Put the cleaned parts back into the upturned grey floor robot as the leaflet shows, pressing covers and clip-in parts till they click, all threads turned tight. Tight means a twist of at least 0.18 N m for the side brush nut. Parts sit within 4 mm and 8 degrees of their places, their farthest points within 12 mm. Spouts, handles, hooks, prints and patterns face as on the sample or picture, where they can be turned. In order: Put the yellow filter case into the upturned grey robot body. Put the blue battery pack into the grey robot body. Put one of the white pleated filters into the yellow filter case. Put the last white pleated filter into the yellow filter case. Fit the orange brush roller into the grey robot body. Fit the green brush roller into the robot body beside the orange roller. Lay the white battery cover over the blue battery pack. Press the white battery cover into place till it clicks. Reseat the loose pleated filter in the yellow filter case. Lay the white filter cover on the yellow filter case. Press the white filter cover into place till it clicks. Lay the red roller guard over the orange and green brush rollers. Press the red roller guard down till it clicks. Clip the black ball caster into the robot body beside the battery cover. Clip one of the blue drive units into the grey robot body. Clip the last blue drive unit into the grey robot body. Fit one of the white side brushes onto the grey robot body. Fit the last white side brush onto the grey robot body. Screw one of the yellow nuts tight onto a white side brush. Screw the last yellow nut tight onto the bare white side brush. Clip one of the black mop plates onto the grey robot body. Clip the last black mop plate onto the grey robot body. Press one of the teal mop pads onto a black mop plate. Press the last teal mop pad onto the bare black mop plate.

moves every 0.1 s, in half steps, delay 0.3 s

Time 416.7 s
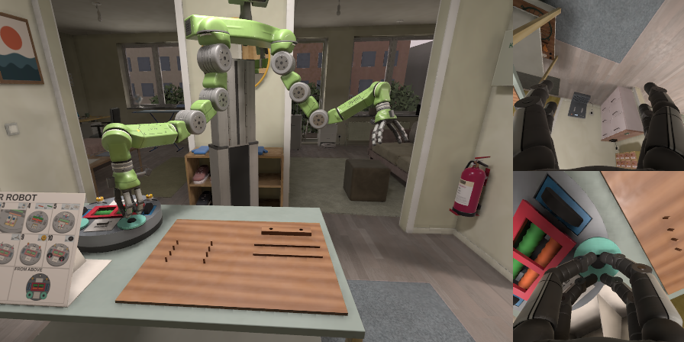C518 R389598444500600500575499434003t519490647i518510647m482510646r482490646e431533504 L656560532511590458597500526126t518574647i518426647m482426647r482574647e583539578

R500446497t500484500i500516500m500516500r500484500
R502440499t500483500i500518500m500518500r500482500
R503440500t500482500i500519500m500519500r500481500
R504442505t500482500i500519500m500519500r500481500
R506446508t500484500i500518500m500518500r500482500
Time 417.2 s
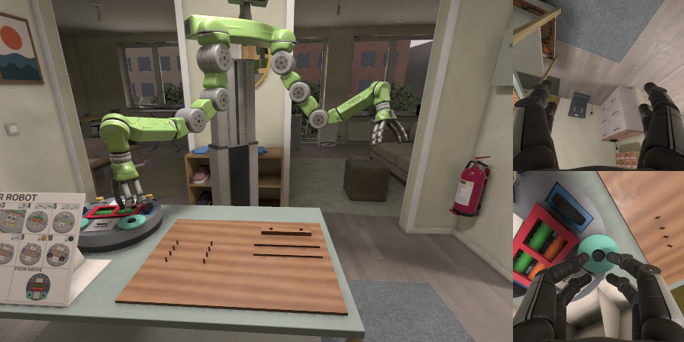C518 R389588445500600499575499434029t519477647i518522647m482522646r482478646e432531505 L656560532511590458597500526126t518574647i518426647m482426647r482574647e583539578

R508448511t500489500m500512500
R508464511
R502488503
R499502496
R498506494
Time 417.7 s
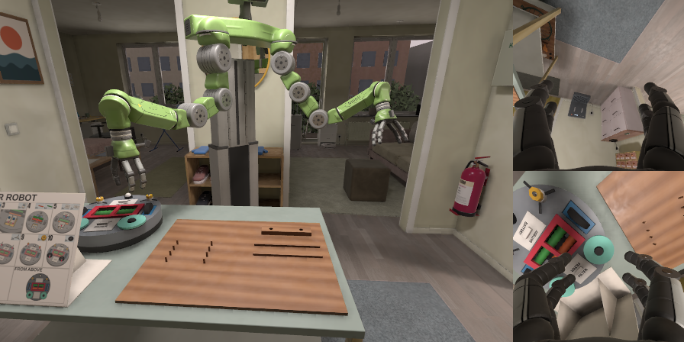C518 R391572448500600499575499434078t519453647i518547647m482547647r482454647e433526507 L656560532511590458597500526126t518574647i518426647m482426647r482574647e583539578

hold
hold
hold
hold
hold
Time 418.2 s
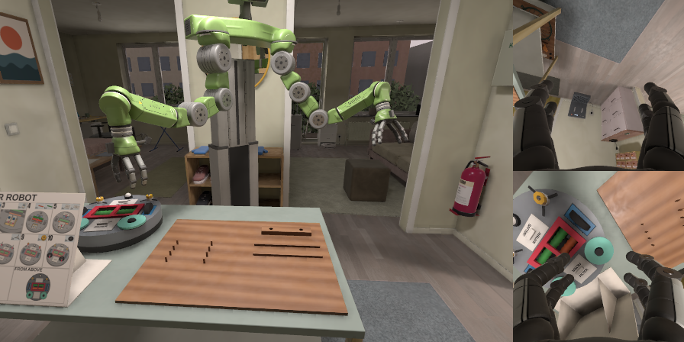C518 R392571448501600500575499434080t519452647i518548647m482548647r482452646e433525507 L656560532511590458597500526126t518574647i518426647m482426647r482574647e583539578

hold
hold
hold
hold
hold
hold
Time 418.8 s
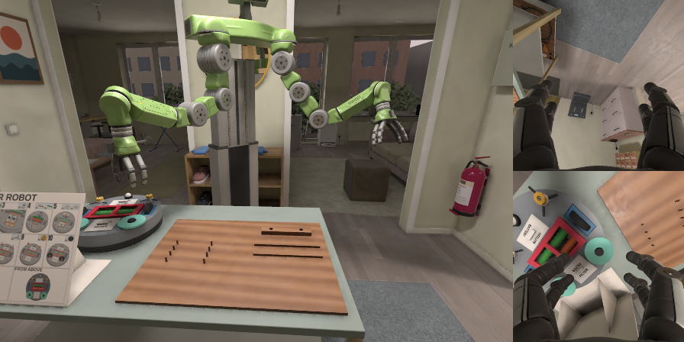C518 R392571449501600500575499434080t519452647i518548647m482548647r482452646e433525507 L656560532511590458597500526126t518574647i518426647m482426647r482574647e583539578

hold
hold
hold
hold
hold
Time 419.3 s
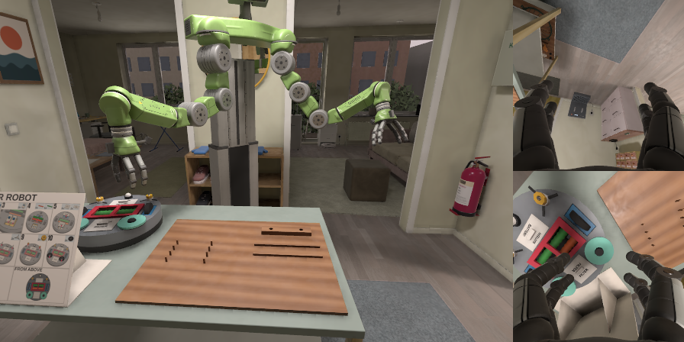C518 R392571449501600500575499434080t519452647i518548647m482548647r482452646e433525507 L656560532511590458597500526126t518574647i518426647m482426647r482574647e583539578

done
